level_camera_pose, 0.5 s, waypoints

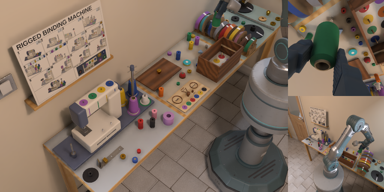R 450 1087 1648, -33 94 -8, 1 -8 -100, 40. Base. Camera 1341, 0 74 68, 100 0 0
R612772662467594492501492400040 B500500500

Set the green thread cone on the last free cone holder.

R587777629478594474543486411032
